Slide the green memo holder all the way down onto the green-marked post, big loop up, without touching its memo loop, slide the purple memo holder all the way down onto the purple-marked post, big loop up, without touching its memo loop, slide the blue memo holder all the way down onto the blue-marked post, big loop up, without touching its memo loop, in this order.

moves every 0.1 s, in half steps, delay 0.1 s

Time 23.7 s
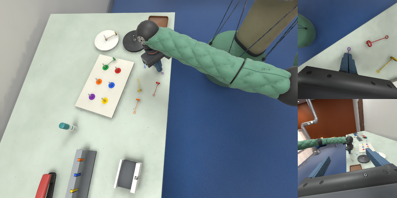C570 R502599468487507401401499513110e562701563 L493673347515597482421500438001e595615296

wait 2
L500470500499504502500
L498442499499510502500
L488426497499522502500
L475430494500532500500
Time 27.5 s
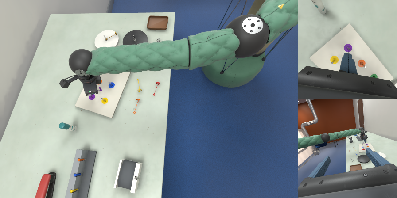C570 R503598468487508401401499513110e562701563 L416660317471595491469500595001e559600331

hold
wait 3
L504496500
hold
hold
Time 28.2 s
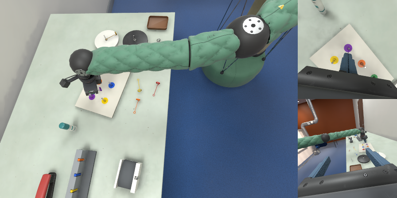C570 R502599468487507401401499513110e562701563 L416660317470595491469500595001e560600330

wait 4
L502500501
L502502501
L503502502
hold
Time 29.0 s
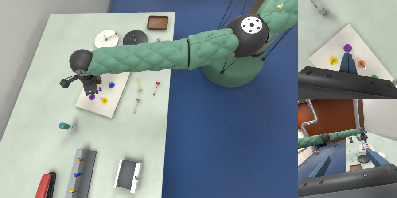C570 R502599468487507401401499513110e562701563 L416661317470595491470500595001e559601331

L506498499
L506500499
hold
L504498500
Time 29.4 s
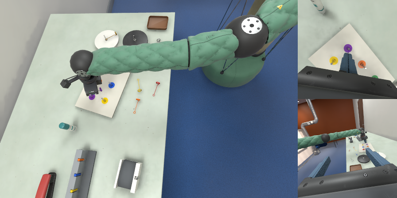C570 R502599468487507401401499513110e562701563 L416662317470595491470500595001e559601331

hold
L504498500
hold
L504500500
L504500500
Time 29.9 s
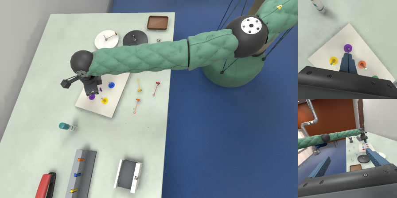C570 R502599468487507401401499513110e562701563 L416662317470595491469500595001e559601331

L504500500
hold
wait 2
L504498500
L504502500
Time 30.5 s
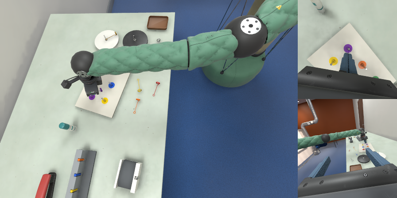C570 R502599468487507401401499513110e562701563 L416663317470595491469500595001e559602331

L504506500
L504508500
L504508500
L504508500
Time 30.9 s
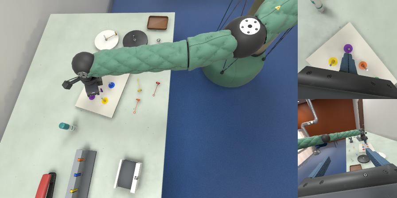C570 R502599468487507401401499513110e562701563 L416665317470595491469500595001e559603332

L504508500
L504508500
L504506500
L504506500
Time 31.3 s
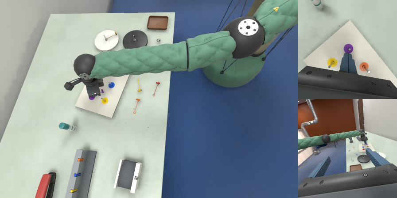C570 R502599468487508401401499513110e562701563 L416667317470595491469500595001e559604332

L504504500
L504504500
hold
hold
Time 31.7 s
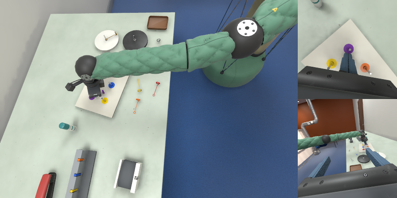C570 R502599468487507401401499513110e562701563 L416669317470595491469500595001e559605333

L504498500500500500513
hold
hold
hold
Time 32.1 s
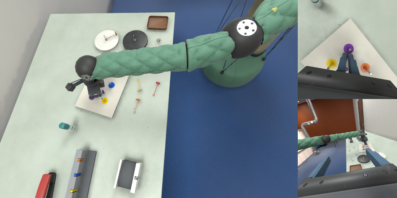C570 R502599468487507401401499513110e562701563 L416670317471595490469500595013e558605333

hold
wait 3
L507494500
hold
hold
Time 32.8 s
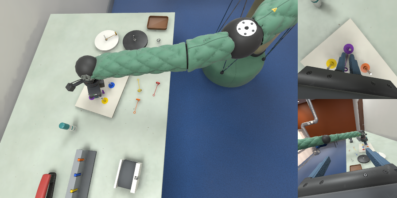C570 R502599468487507401401499513110e562701563 L416669317471595490469500595013e559605332

hold
L504468500
L506438501500498500500
L519420512502488501500
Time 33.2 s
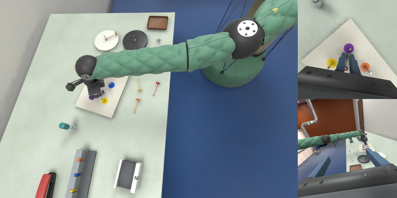C570 R502599468487508401401499513110e562701563 L416668317471595490469500595013e559604332

L535424524503476499500
L550450533504468498500
L561482543504466498503
L561500543504464498500
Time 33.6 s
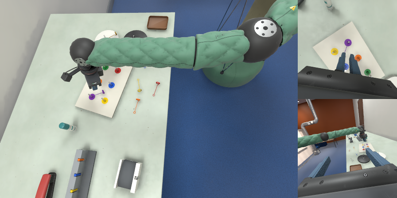C570 R503598468487507401401499513110e562701563 L422653322473595487455499589013e565597323

L558500543504462498503
L555500541504462498500
L554500538505462496500
L554500538505462496500
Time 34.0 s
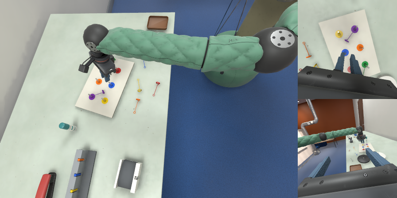C570 R502599468487507401401499513110e562701563 L434653331478596482432498574018e571597314

L554500538504462498500
L552502537504462498500
L552502537504462498504
L550500536504462498500
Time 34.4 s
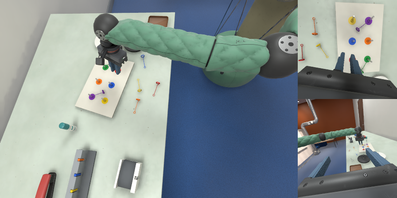C570 R503599468487507401401499513110e562701563 L447654340485597479412497548018e575598310

L552500537505462496500
L554500538505462496500
L554502538504464498500
L557502540504462498500e500510500
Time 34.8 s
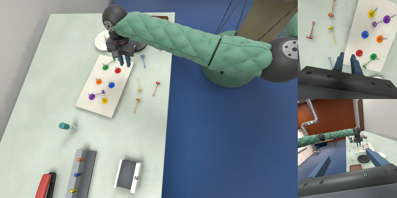C570 R502599468487507401401499513110e562701563 L456654347492597479403498525022e577599308

L558502539504462498500
L557506540504466498500
L555518537504470498500
L537534523502474497500
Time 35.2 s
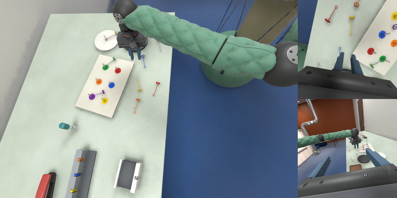C570 R503599468487507401401499513110e562701563 L468656356499598480400498498022e580601306

L522546509502480497500
L509542501501488498500
L505530496
L504514498
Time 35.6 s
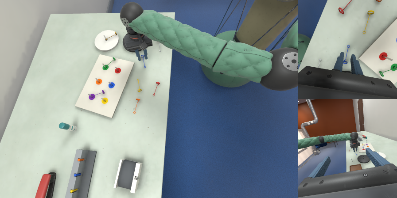C570 R502599468487508401401499513110e562701563 L473665359503598481401500483022e581607306

hold
hold
hold
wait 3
L500498500
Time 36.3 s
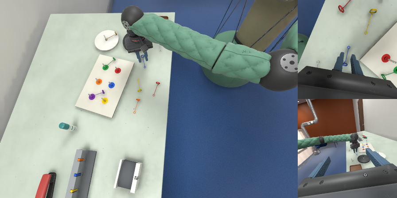C570 R502599468487507401401499513110e562701563 L473667359503598481402500483022e581608306

hold
hold
hold
L503500499502500501491
L503504499
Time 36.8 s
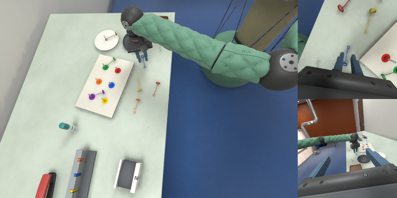C570 R502599468487507401401499513110e562701563 L473667359503598481402500483022e581608306

L504506498
L503508499
L503508499500502500500
L503508499
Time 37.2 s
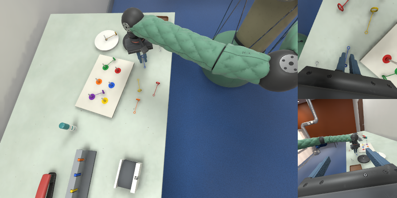C570 R502599468487507401401499513110e562701563 L473669358503598482402500483013e582609306

L503508499
L504508500
L504508500
L503508499
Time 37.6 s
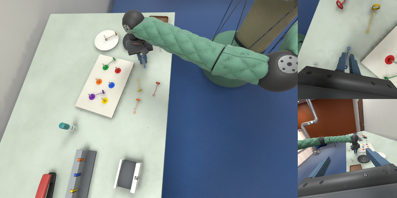C570 R502599468487507401401499513110e562701563 L473671359503598482401500484013e582611306

L503506499
hold
L503498499
L501498498
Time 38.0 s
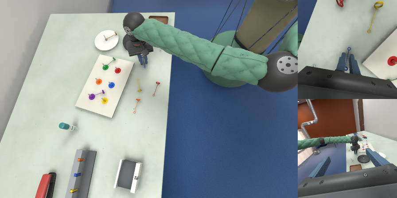C570 R502599468487507401401499513110e562701563 L473673358503598482401500484013e582612306

L503500499
L503496499
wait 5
L502498501500500500487
hold
hold
hold
hold
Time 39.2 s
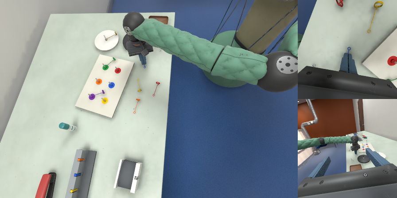C570 R502599468487507401401499513110e562701563 L473673359503598482401500484000e582612306

hold
L501470498
L498440496500502500500
L481422486497506501500
L459422472496508500500
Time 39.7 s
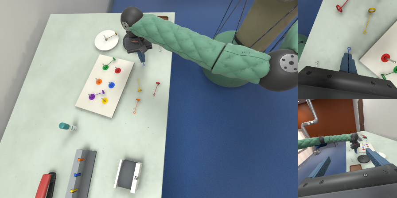C570 R502599468487507401401499513110e562701563 L472665358503598482401500485000e581609306

L434442459496510500500
L416470450496510500500
L411490447494512501500
L412496445494512501500
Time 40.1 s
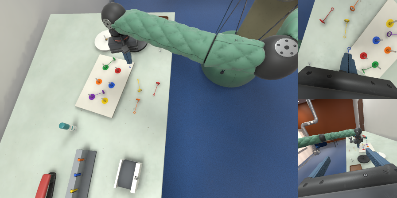C570 R502599468487508401401499513110e562701563 L454656347502598478400500493000e572600314

L420500447494510501500
L429502456494508501500
L444506465496506502500
L459512472496504502500
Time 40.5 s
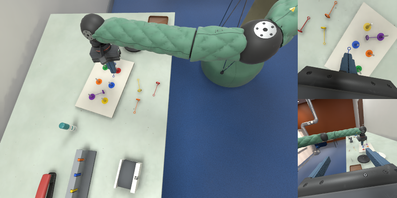C570 R502599468487508401401499513110e562701563 L439656339501597475400501499000e564598323

L475516480
L488518493
hold
hold
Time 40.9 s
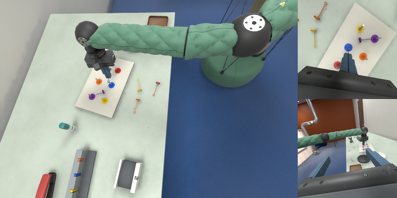C570 R502599468487508401401499513110e562701563 L434660335500597474400500500000e560599330

L503498499
hold
hold
hold
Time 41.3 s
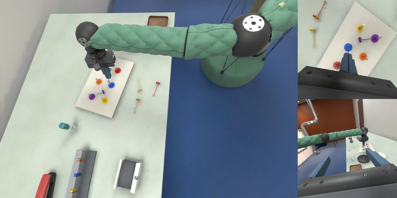C570 R502599468487507401401499513110e562701564 L434660335500597474400500500000e560599330

hold
hold
hold
hold
L506496499
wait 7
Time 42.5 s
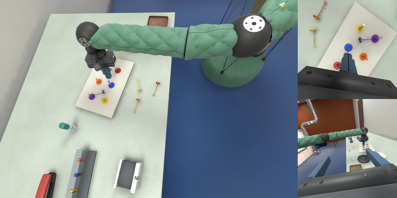C570 R502599468487507401401499513110e562701563 L434660335500597474400500500000e560599330

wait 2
L502498501
L502502501
L502502501
L503502499
L503500499
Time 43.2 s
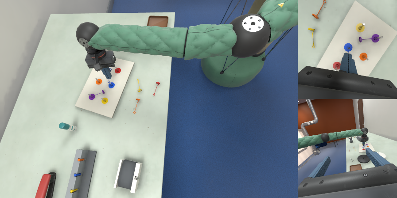C570 R502599468487507401401499513110e562701563 L434661335500597474400500500000e560600330

hold
L503498499
hold
L504500500
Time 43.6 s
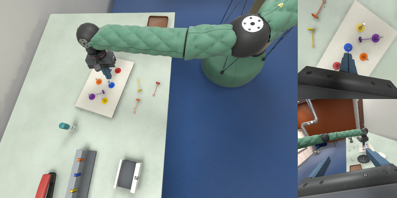C570 R502599468487507401401499513110e562701563 L434662335500597474400500500000e559600330

hold
hold
L503498499
L503500499
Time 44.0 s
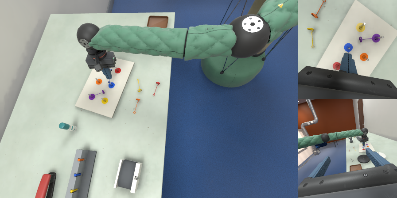C570 R502599468487507401401499513110e562701563 L434662335500597474400500500000e560600330

L503500499
L503500499
hold
hold
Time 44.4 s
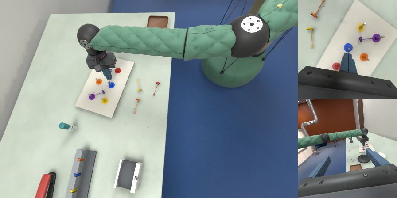C570 R502599468487507401401499513110e562701563 L434663335500597474400500500000e559600330

hold
L504500500
L503504499
L503508499
L503508499
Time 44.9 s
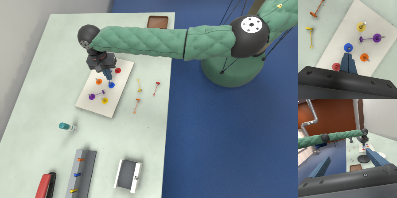C570 R502599468487507401401499513110e562701563 L434664335500597474400500500000e559601331

L504508500
L504508500
L503508499
L503508499
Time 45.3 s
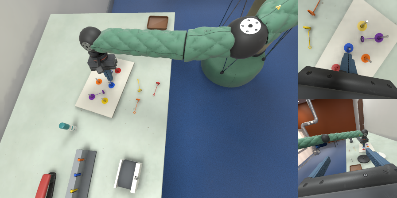C570 R502599468487508401401499513110e562701563 L434666335500597474400500500000e559602331

L504508500
L504508500
L503506499
L503504499
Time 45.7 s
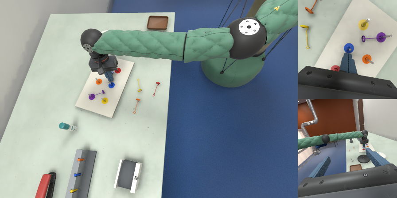C570 R502599468487507401401499513110e562701563 L434669335500597474400500500000e559603331

L503502499
hold
hold
L504496500
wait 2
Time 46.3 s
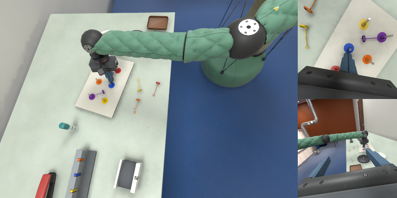C570 R502599468487507401401499513110e562701563 L434669335500597474400500500000e559604331

L503496499
L503496499500500500513
hold
hold
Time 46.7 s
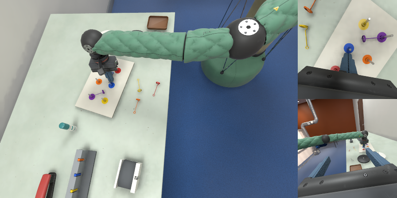C570 R502599468487507401401499513110e562701563 L434669335500597474400500500011e559604331

hold
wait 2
L503474499
L504448500
L512422503
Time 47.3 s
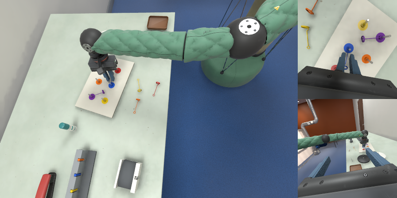C570 R502599468487508401401499513110e562701563 L434664335500597474400500500013e560601330

L525414506500500500521
L545420511
L564438514500500500540
L566454515
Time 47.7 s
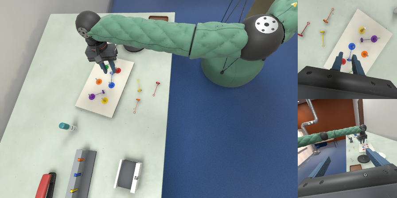C570 R503599468487507401401499513110e562701563 L442649337499596473400500500050e566594320

L559464515503500499524
L548472514
L536478511501500498500
L523486505
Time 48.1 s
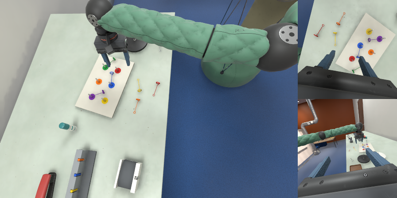C570 R502599468487507401401499513110e562701564 L451643340499597474400499500074e572592314

hold
L503498499
hold
hold
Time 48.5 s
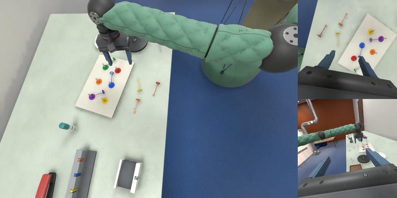C570 R502599468487507401401499513110e562701563 L453642340500597474400500500074e573592312

hold
hold
hold
hold
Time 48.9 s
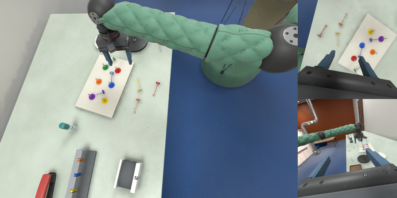C570 R502599468487507401401499513110e562701563 L453642340500597474400500500074e573592312

hold
hold
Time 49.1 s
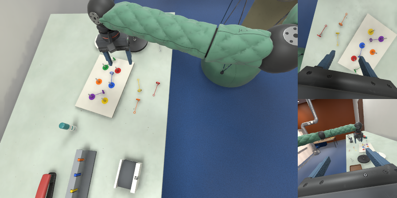C570 R502599468487507401401499513110e562701563 L453642340500597474400500500074e573592312

hold
L502496501
done
